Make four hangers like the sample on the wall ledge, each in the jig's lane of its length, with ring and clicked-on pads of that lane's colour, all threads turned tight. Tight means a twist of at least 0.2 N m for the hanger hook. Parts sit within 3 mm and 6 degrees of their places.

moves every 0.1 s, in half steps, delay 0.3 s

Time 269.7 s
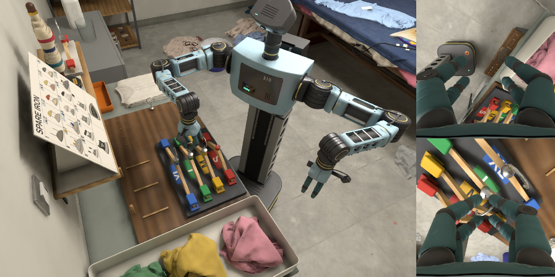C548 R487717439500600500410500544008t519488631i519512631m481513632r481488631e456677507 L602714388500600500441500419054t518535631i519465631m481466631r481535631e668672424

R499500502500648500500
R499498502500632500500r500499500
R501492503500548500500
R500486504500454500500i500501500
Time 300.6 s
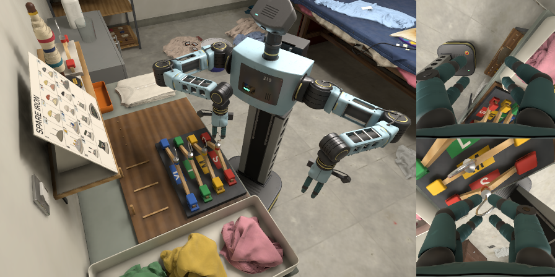C548 R517717453499600500515500599007t519488631i519511631m481513631r481487632e459674501 L602714388500600500441500419054t518535631i519465631m481466631r481535631e668672424

R500482504500384500500r500500499
R500478504500360500500i500499500
R499480502500354500500e499494497
R499484502500352500500e501494498
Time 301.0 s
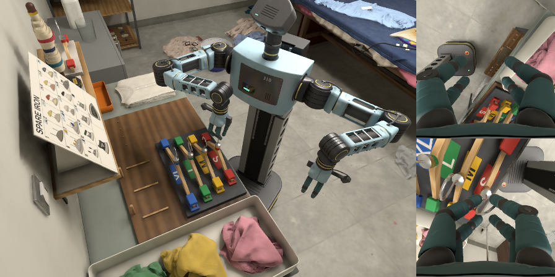C548 R518716453500600500551500586010t519488631i519514631m481513631r481488632e459673501 L602714388500600500441500419054t518535631i519465631m481466631r481535631e668672424

R499490502500352500500e499494502
R501496503500352500500e498484503
R500498504500352500500
R500498504500352500500
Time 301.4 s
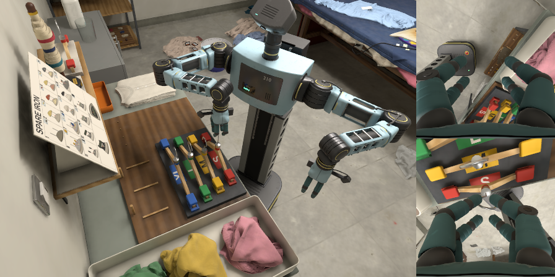C548 R517713453499600500468500595009t519488631i519513631m481513631r481487631e460672500 L602714388500600500441500419054t518535631i519465631m481466631r481535631e668672424

R500498504501352498500e499502502
R501500503501352498500
R499504502500352500500
R499508502500354500500
